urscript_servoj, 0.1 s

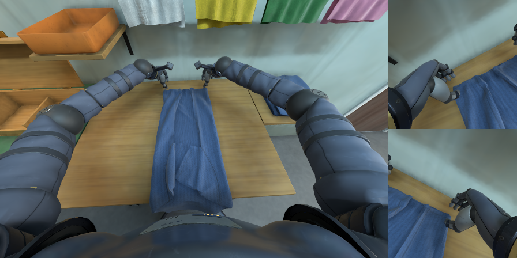R joints 78 23 -82 65 49 -46 56, 758 -95 879, 20 20 -96, 98 0 20, 35, tips 15 22 124, 21 72 125, 4 72 126, -12 72 121, -28 74 109. L joints 74 26 -75 66 46 -49 52, 756 121 879, 20 -20 -96, -98 -1 -20, 36, tips 15 -21 124, 21 -72 125, 4 -72 125, -12 -73 122, -28 -74 109. Torso joints 616. Base. Head -3 55. Camera 118 -4 1317, 58 -3 -81, -5 -100 0
servoj([1.3607, 0.4067, -1.4321, 1.1287, 0.8490, -0.8053, 0.9796]) # right
rq_move(162) # right
set_thumb([0.015, 0.022, 0.124]) # right
set_index([0.021, 0.072, 0.125]) # right
set_middle([0.004, 0.072, 0.126]) # right
set_ring([-0.012, 0.072, 0.121]) # right
set_little([-0.028, 0.074, 0.109]) # right
servoj([1.2912, 0.4486, -1.3020, 1.1598, 0.8045, -0.8522, 0.9067]) # left
rq_move(160) # left
set_thumb([0.015, -0.021, 0.124]) # left
set_index([0.021, -0.072, 0.125]) # left
set_middle([0.004, -0.072, 0.125]) # left
set_ring([-0.012, -0.073, 0.122]) # left
set_little([-0.028, -0.074, 0.109]) # left
set_torso([0.616])
set_base([0.000, 0.000, 0.0000])
set_head([-0.0493, 0.9513])

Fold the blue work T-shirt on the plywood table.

servoj([1.3615, 0.4117, -1.4319, 1.1395, 0.8448, -0.8091, 0.9856]) # right
rq_move(161) # right
set_middle([0.004, 0.072, 0.125]) # right
servoj([1.2915, 0.4534, -1.3017, 1.1703, 0.8009, -0.8559, 0.9122]) # left
rq_move(159) # left
set_thumb([0.015, -0.022, 0.124]) # left
set_ring([-0.013, -0.073, 0.122]) # left
set_little([-0.027, -0.074, 0.109]) # left
set_base([0.020, 0.000, 0.0001])
set_head([-0.0479, 0.9507])
